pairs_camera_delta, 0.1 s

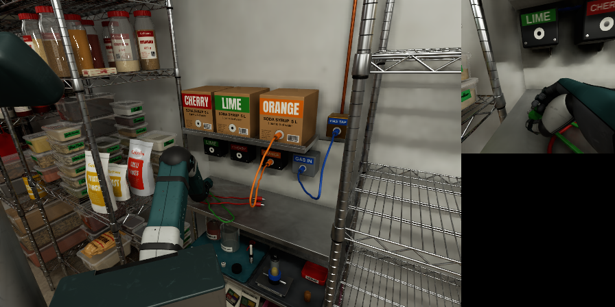R -158 181 1319, -42 37 83, 67 -48 56, 27, tips 15 26 124, 24 68 125, 6 68 125. Base. Camera 1513, -4 -93 -37

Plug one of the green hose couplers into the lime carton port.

position x=+0 y=+2 z=+1 rotation rx=+0.0 ry=+0.1 rz=+0.0 grip=-1 thumb thumb_x=+0 thumb_y=+0 thumb_z=+0 index index_x=+0 index_y=+0 index_z=+0 middle middle_x=+0 middle_y=-1 middle_z=+1 | base forward=+0 left=+0 turn_left=+0.0
